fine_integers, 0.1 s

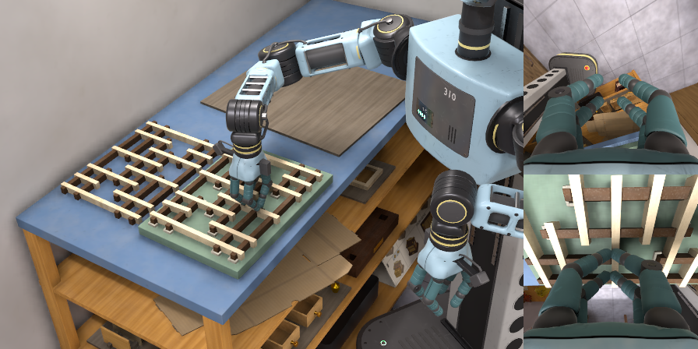R 482 -156 868, 0 1 -100, -87 -50 -1, 0, tips 18 -6 131, 19 7 131, -19 5 131, -19 -8 131. L 342 331 944, 1 -1 -100, 100 5 1, 20, tips 19 18 131, 19 -18 131, -19 -18 131, -19 18 131. Base. Camera 956 1053 1911, -31 -74 -60, -90 42 -6
48179,-15602,86784,-27132,15689,9,0,1843,-573,13098,1857,716,13091,-1857,519,13075,-1857,-760,13071,34244,33124,94442,21517,22733,-4,1955,1884,1802,13080,1857,-1773,13070,-1857,-1804,13083,-1857,1770,13053,0,0,0

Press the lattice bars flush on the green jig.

48973,-16250,86841,-27134,15689,18,0,1843,-316,12995,1857,308,12912,-1857,129,12893,-1857,-299,12908,34224,33127,94437,21522,22740,10,1959,1885,1720,13074,1857,-1759,13064,-1857,-1752,13077,-1857,1752,13046,0,-8,2
